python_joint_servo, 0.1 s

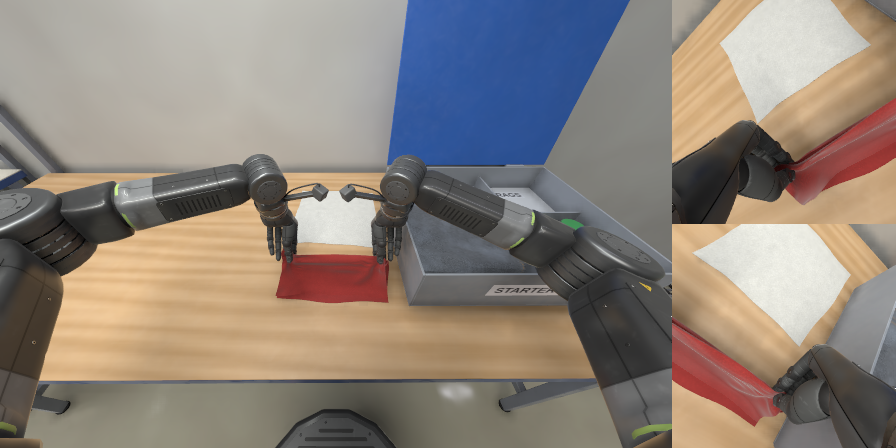R joints 83 31 -74 96 73 -97 61, 474 -108 82, -49 0 -87, 87 0 -49, 0, tips 15 39 124, 22 51 126, 4 49 125, -13 47 122, -28 49 110. L joints 98 34 -94 96 85 -83 63, 475 116 83, -49 0 -87, -87 0 49, 0, tips 17 -41 123, 22 -52 126, 4 -46 125, -13 -47 122, -28 -49 109. Torso joints 235. Base. Head 0 38. Camera 127 0 527, 72 0 -69, 0 -100 0
right.servo_j([1.442, 0.548, -1.286, 1.676, 1.282, -1.690, 1.065])
right.gripper.move(0.000)
right.move_thumb(0.015, 0.039, 0.124)
right.move_index(0.022, 0.051, 0.126)
right.move_middle(0.004, 0.049, 0.125)
right.move_ring(-0.013, 0.047, 0.122)
right.move_little(-0.028, 0.049, 0.110)
left.servo_j([1.705, 0.594, -1.644, 1.683, 1.481, -1.455, 1.103])
left.gripper.move(0.000)
left.move_thumb(0.017, -0.041, 0.123)
left.move_index(0.022, -0.052, 0.126)
left.move_middle(0.004, -0.046, 0.125)
left.move_ring(-0.013, -0.047, 0.122)
left.move_little(-0.028, -0.049, 0.109)
torso.move(0.235)
base.move(0.000, 0.000, 0.000)
head.move(0.001, 0.665)

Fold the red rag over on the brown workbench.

right.servo_j([1.434, 0.520, -1.292, 1.591, 1.283, -1.678, 1.013])
right.move_thumb(0.022, 0.085, 0.093)
right.move_index(0.018, 0.022, 0.110)
right.move_middle(0.005, 0.035, 0.117)
left.servo_j([1.682, 0.565, -1.646, 1.605, 1.485, -1.446, 1.054])
left.move_thumb(0.022, -0.084, 0.094)
left.move_index(0.018, -0.022, 0.110)
left.move_middle(0.006, -0.033, 0.117)
head.move(0.003, 0.664)
